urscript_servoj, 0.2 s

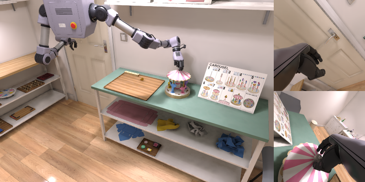R joints 0 56 62 32 -101 137, 222 -764 239, 0 -3 -100, -93 -37 1, 36, tips 15 21 124, 23 72 126, 5 72 125, -11 40 65, -27 38 59. L joints -28 9 136 0 -50 0, 382 303 305, 36 12 -92, -93 13 -35, 25, tips 15 -27 124, 22 -67 125, 5 -67 125, -11 -40 66, -27 -37 59. Torso joints 730. Base. Camera -1220 -796 885, 82 23 -52, 25 -97 -4
servoj([-0.0019, 0.9805, 1.0833, 0.5608, -1.7591, 2.3827]) # right
rq_move(159) # right
set_thumb([0.015, 0.021, 0.124]) # right
set_index([0.023, 0.072, 0.126]) # right
set_middle([0.005, 0.072, 0.125]) # right
set_ring([-0.011, 0.040, 0.065]) # right
set_little([-0.027, 0.038, 0.059]) # right
servoj([-0.4828, 0.1648, 2.3688, -0.0069, -0.8765, -0.0078]) # left
rq_move(189) # left
set_thumb([0.015, -0.027, 0.124]) # left
set_index([0.022, -0.067, 0.125]) # left
set_middle([0.005, -0.067, 0.125]) # left
set_ring([-0.011, -0.040, 0.066]) # left
set_little([-0.027, -0.037, 0.059]) # left
set_torso([0.730])
set_base([0.000, 0.000, 0.0000])

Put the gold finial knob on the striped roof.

servoj([-0.0332, 1.0141, 1.1280, 0.6072, -1.7777, 2.4055]) # right
rq_move(160) # right
set_index([0.023, 0.073, 0.126]) # right
set_ring([-0.011, 0.041, 0.066]) # right
set_little([-0.028, 0.037, 0.059]) # right
set_thumb([0.015, -0.026, 0.124]) # left
set_base([0.000, 0.000, -0.0002])
